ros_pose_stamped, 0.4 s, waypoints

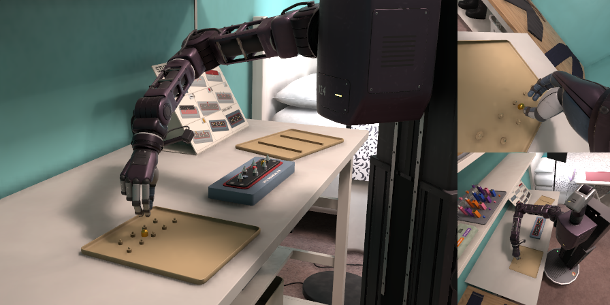R 443 -149 62, 0 0 -100, 50 87 0, 19, tips 12 24 104, 20 55 105, 6 56 105, -8 34 55, -18 34 49. Base. Camera 625 892 475, -31 -91 -27, -95 32 0
pose: {position: {x: 0.4430, y: -0.1489, z: 0.0616}, orientation: {x: 0.259, y: 0.966, z: 0.001, w: 0.000}}
gripper: {position: 0.0194}
thumb: {thumb_x: 0.0121, thumb_y: 0.0236, thumb_z: 0.1041}
index: {index_x: 0.0199, index_y: 0.0554, index_z: 0.1050}
middle: {middle_x: 0.0057, middle_y: 0.0557, middle_z: 0.1054}
ring: {ring_x: -0.0085, ring_y: 0.0339, ring_z: 0.0551}
little: {little_x: -0.0185, little_y: 0.0340, little_z: 0.0491}
base: {forward: 0.0000, left: 0.0000, turn_left: 0.000}

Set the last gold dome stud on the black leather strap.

pose: {position: {x: 0.4497, y: -0.1454, z: 0.0174}, orientation: {x: 0.263, y: 0.965, z: 0.001, w: 0.002}}
gripper: {position: 0.0192}
thumb: {thumb_x: 0.0122, thumb_y: 0.0240, thumb_z: 0.1042}
index: {index_x: 0.0199, index_y: 0.0547, index_z: 0.1050}
middle: {middle_x: 0.0057, middle_y: 0.0558, middle_z: 0.1054}
ring: {ring_x: -0.0085, ring_y: 0.0340, ring_z: 0.0551}
little: {little_x: -0.0183, little_y: 0.0339, little_z: 0.0491}
